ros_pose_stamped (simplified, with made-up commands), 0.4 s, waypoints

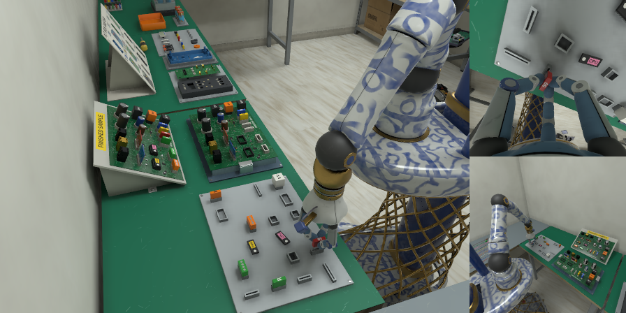R 383 294 42, 0 0 -100, 16 -99 0, 4, tips 0 -14 145, 5 5 144, -6 5 143. Base. Camera 632 792 697, -10 -78 -62, -99 14 -2
pose: {position: {x: 0.3834, y: 0.2945, z: 0.0418}, orientation: {x: -0.997, y: -0.079, z: -0.002, w: 0.002}}
gripper: {position: 0.0036}
thumb: {thumb_x: 0.0000, thumb_y: -0.0139, thumb_z: 0.1455}
index: {index_x: 0.0050, index_y: 0.0055, index_z: 0.1438}
middle: {middle_x: -0.0059, middle_y: 0.0055, middle_z: 0.1433}
base: {forward: 0.0000, left: 0.0000, turn_left: 0.000}

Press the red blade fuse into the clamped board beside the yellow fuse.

pose: {position: {x: 0.3915, y: 0.2473, z: 0.0925}, orientation: {x: -0.997, y: -0.079, z: -0.002, w: 0.002}}
gripper: {position: 0.0089}
thumb: {thumb_x: 0.0000, thumb_y: 0.0058, thumb_z: 0.1341}
index: {index_x: -0.0145, index_y: -0.0083, index_z: 0.1274}
middle: {middle_x: 0.0126, middle_y: -0.0072, middle_z: 0.1281}
base: {forward: 0.0001, left: 0.0001, turn_left: 0.000}
